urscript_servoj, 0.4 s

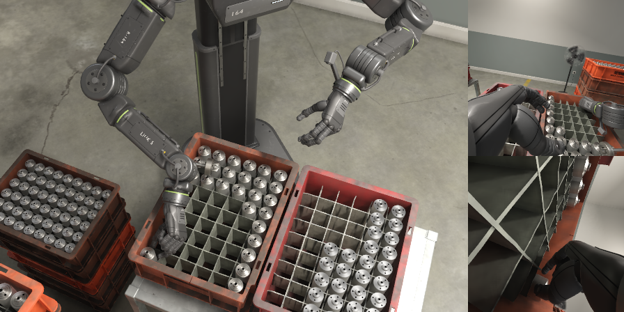R joints 27 54 -47 90 -9 -59 18, 564 -461 92, 18 -83 -53, 97 24 -5, 9, tips 12 24 104, 13 56 105, 5 37 62, -9 34 55, -18 33 50. L joints 60 31 -62 105 70 -46 59, 508 -66 294, -26 -72 -64, -93 37 -4, 54, tips 12 -6 104, 20 -72 105, 6 -72 105, -8 -33 55, -18 -33 50. Torso joints 801. Camera 1101 -490 1192, -53 23 -82, 39 92 0
servoj([0.4637, 0.9487, -0.8209, 1.5778, -0.1549, -1.0289, 0.3123]) # right
rq_move(226) # right
set_thumb([0.012, 0.024, 0.104]) # right
set_index([0.013, 0.056, 0.105]) # right
set_middle([0.005, 0.037, 0.062]) # right
set_ring([-0.009, 0.034, 0.055]) # right
set_little([-0.018, 0.033, 0.050]) # right
servoj([1.0520, 0.5443, -1.0835, 1.8322, 1.2171, -0.8017, 1.0312]) # left
rq_move(85) # left
set_thumb([0.012, -0.006, 0.104]) # left
set_index([0.020, -0.072, 0.105]) # left
set_middle([0.006, -0.072, 0.105]) # left
set_ring([-0.008, -0.033, 0.055]) # left
set_little([-0.018, -0.033, 0.050]) # left
set_torso([0.801])

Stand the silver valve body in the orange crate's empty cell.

servoj([0.4584, 0.9497, -0.8210, 1.5894, -0.1577, -1.0380, 0.3155]) # right
rq_move(225) # right
set_index([0.013, 0.055, 0.105]) # right
set_middle([0.005, 0.037, 0.063]) # right
rq_move(83) # left
